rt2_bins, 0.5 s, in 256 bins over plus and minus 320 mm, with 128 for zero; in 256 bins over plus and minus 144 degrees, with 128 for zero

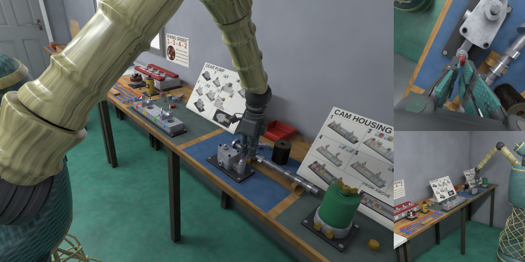R 767 -225 119, -1 1 -100, 97 24 -1, 10. Base. Camera 111 -675 641, 57 65 -49, 76 -65 2

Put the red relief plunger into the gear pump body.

0 128 128 117 128 128 128 255 128 128 128
